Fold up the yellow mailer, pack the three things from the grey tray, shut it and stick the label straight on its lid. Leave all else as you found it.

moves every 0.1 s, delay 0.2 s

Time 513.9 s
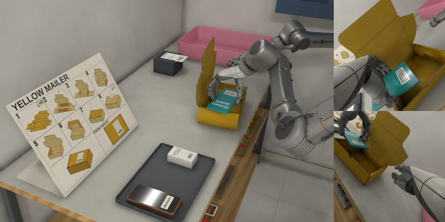C531 R599655595486599501401486505040t530604601i529655605m505666610r481657605e718608584 L562651542499600500591501458072t511493634i525405635m506405635r489408631e592620444

L501504530501492501500t499484499e493472534
L500501512501496500500t499484499e494484516
Lt499484499
Lt499484499
Lt499484499
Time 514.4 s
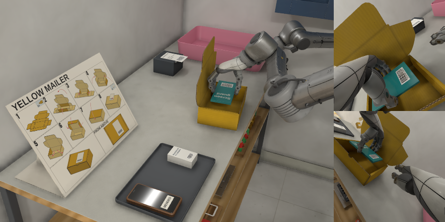C531 R599655595486599501401486505040t530604601i529655605m505666610r481657605e718608584 L562653556498600500596502470072t511493634i525405635m506405635r489408631e588609458

Lt499484499
Lt499484499
Lt499484499
Lt499484499
L500498498t499484499
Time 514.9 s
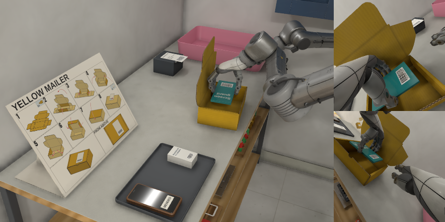C531 R599655595486599501401486505040t530604601i529655605m505666610r481657605e718608584 L562654556499600501595501470072t511493634i525405635m506405635r489408631e588609458

Lt499484499
L500499498t499484499
Lt499484499
Lt499484499
L501506499t499484499e498497502
L501520499t499484499e493494501
L500531498t499484499e491491502
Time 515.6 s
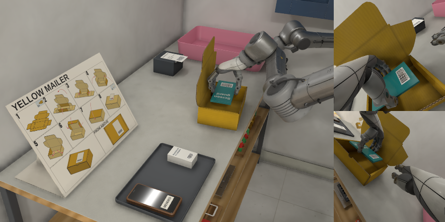C531 R599655595486599501401486505040t530604601i529655605m505666610r481657605e718608584 L562655555499600501595501470072t511493633i525405635m506405635r489408631e588609458

L499534498t499484499e492491503
L499529498t499484499e494491505
L500523498t498484499e495492505
L501515498t498484499e496492505
L501509498t498484499e497494505
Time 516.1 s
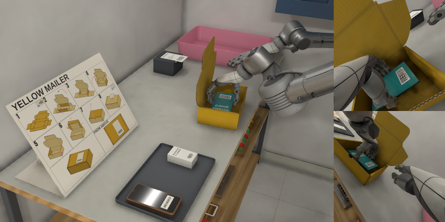C531 R599655595486599501401486505040t530604601i529655605m505666610r481657605e718608584 L562671555498600500595502470072t511493633i525405635m506405635r489408631e584605459

L501504499t498484499e499495504
Lt498484499
Lt498484499i499509500
Lt498484499
Lt498484499
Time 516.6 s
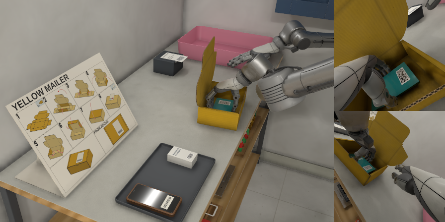C531 R599655595486599501401486505040t530604601i529655605m505666610r481657605e718608583 L562673555499600500595502470072t511493633i525405635m506405635r489408631e583603460

Lt499492500i500505500m500503500
Lt500501500i501500500m500501500r500500501
Li500499500m500499500r500499500
Lm500499500
Lt500501500i500498500m500498500r500498499
Li500498500m500498500r500498500
Lt499505500i500495500m500495500r500495500
Lt499507500i500493500m500491500r500490500
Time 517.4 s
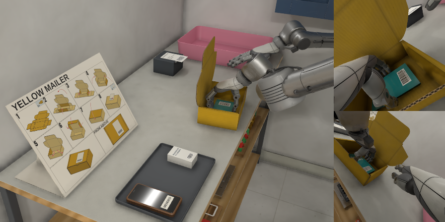C531 R599655595486599501401486505040t530604601i529655605m505666610r481657605e718608583 L562673555499600501595501470076t511495633i525403635m506403635r489406631e583603460

Lt499505500i500495500m500491500
Lm500493499
hold
hold
Lm500501500
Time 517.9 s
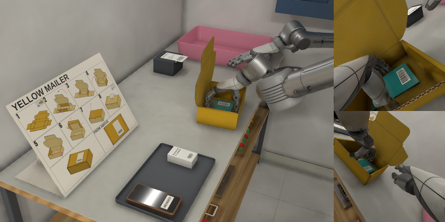C531 R599655595486599501401486505040t530604601i529655605m505666610r481657605e718608583 L562673555499600501595501470090t510502633i525397635m507393635r489396631e583603459

hold
Lm500502500
Lm500503500
Lm500503500
Le506506501
Le516515499
Le524522498
Le529522499
Le530520501
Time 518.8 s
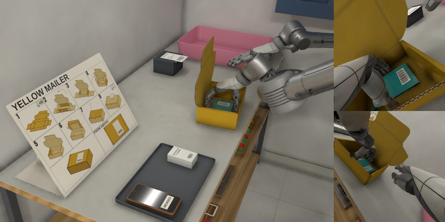C531 R599655595486599501401486505040t530604601i529655605m505666610r481657605e718608584 L562673555499600501595501470089t510502633i525397635m506396635r489396631e588608459

Le529516503
L500500498500500501500
hold
hold
hold
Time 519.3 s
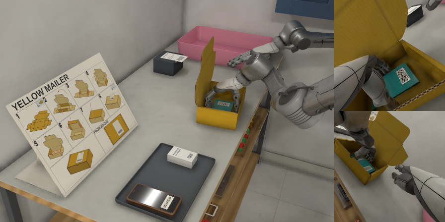C531 R599655595486599501401486505040t530604601i529655605m505666610r481657605e718608584 L562673555499600500595501470089t510502633i525397635m506396635r489396631e598615459

hold
L501488499
L501477499e487493500
L501471499e479488500
L501470497e476485499
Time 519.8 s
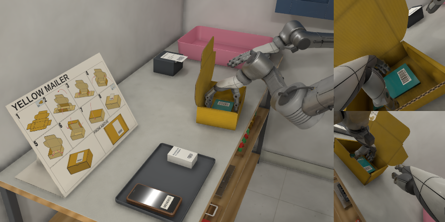C531 R599655595486599501401486505040t530604601i529655605m505666610r481657605e718608584 L562669555498600501595502470089t510502633i525397635m506396635r489396631e596614458

L503466489500502500500e472487490
L506464478500505500500
L502473463499509499500
L496484452499513499500
L491493445499516499500
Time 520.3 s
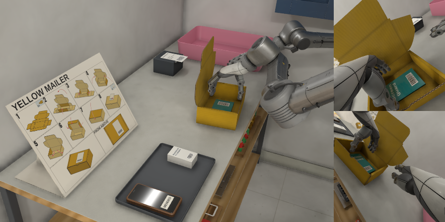C531 R599655595486599500401486505040t530604601i529655605m505666610r481657605e718608584 L563653547498600501593502464089t510502633i525397635m506396635r489396631e583612448

L490495443500517500500e474502435
L489496443500517500500e475496434
L488497444499517499500e478491434
L483499446499518499500e480486435
L478501448500519499500e481480435
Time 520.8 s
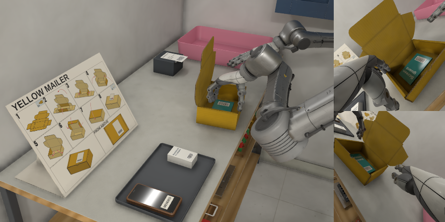C531 R599655595486599500401486505040t530604601i529655605m505666610r481657605e718608584 L558650516498600501576502435089t510502633i525397635m506396635r489396631e571612414

L472503450500519499500e483474438
L469504452500519500500e485469442
L467505453500520500500
L468506453500520499500
L467505453500520499500
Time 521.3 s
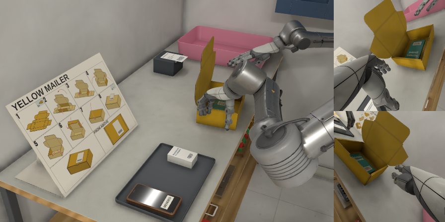C531 R599655595486599500401486505040t530604601i529655605m505666610r481657605e718608584 L545653494498600501552502415089t510502633i525397635m507396635r489396631e564599383

L467505453500519500500
L467505453500519500500
L467505453500519499500
L467504454500519499500
L466504454500518500500e487456499
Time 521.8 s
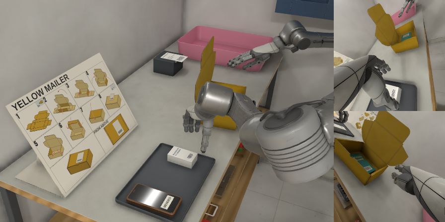C531 R599655595486599501401486505040t530604601i529655605m505666610r481657605e718608584 L527656467500600501516501401089t510502633i525397635m507396635r489396631e558575366

L466504454500518500500e495478499
L468505455500519500500
L469504455500520499500
L470505454499520499500
L470505456499519499500
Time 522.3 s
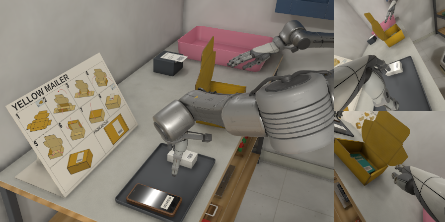C531 R599655595486599501401486505040t530604601i529655605m505666610r481657605e718608584 L512659445500600502485502401089t510502633i525397635m507396635r489396631e556565364

L472505459500518500500
L482503472500513500500
L493501487
L499500497
Le496498506
